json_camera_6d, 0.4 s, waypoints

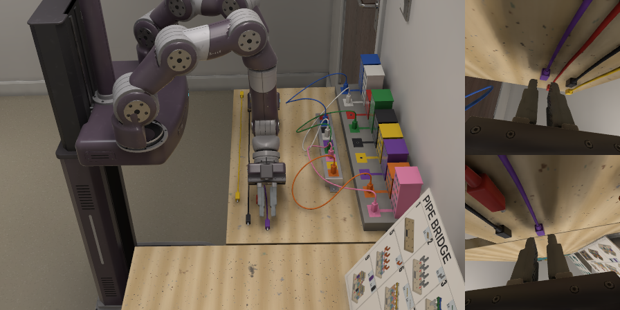R 88 144 1475, 1 98 -21, 100 -2 -6, 18. L 101 -158 1869, 8 4 100, -100 1 8, 18. Base. Camera 1049, -5 -79 -61
{"right": {"position": [0.088, 0.144, 1.475], "rotation": [0.061, 0.210, 0.976, 0.998, -0.022, -0.057], "gripper": 0.018}, "left": {"position": [0.101, -0.158, 1.869], "rotation": [0.002, 0.999, -0.038, -0.997, 0.005, 0.077], "gripper": 0.018}, "base": [0.000, 0.000, 0.000]}

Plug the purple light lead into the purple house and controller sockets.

{"right": {"position": [0.088, 0.159, 1.483], "rotation": [0.062, 0.208, 0.976, 0.998, -0.025, -0.058], "gripper": 0.018}, "left": {"position": [0.102, -0.146, 1.881], "rotation": [-0.005, 0.999, -0.045, -0.996, -0.001, 0.084], "gripper": 0.018}, "base": [0.000, 0.000, 0.000]}
